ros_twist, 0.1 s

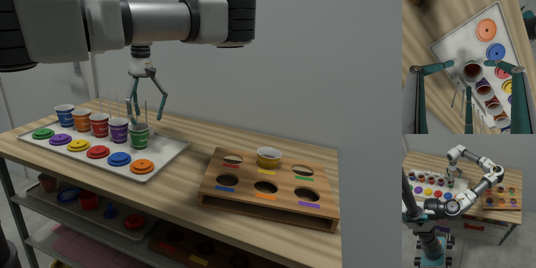R 490 -195 126, -1 0 -100, -32 95 0, 85, tips 0 -49 200, 43 25 200, -42 24 200. Base. Camera -289 -568 478, 88 19 -43, 23 -97 5

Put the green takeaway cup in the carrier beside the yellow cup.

twist: {linear: {x: 0.001, y: 0.017, z: -0.028}, angular: {x: 0.00, y: 0.00, z: 0.00}}
gripper: {position: 0.086}
thumb: {thumb_x: 0.000, thumb_y: 0.000, thumb_z: 0.000}
index: {index_x: 0.000, index_y: 0.000, index_z: 0.000}
middle: {middle_x: 0.000, middle_y: 0.000, middle_z: 0.000}
cmd_vel: {linear: {x: 0.000, y: 0.000}, angular: {z: 0.00}}
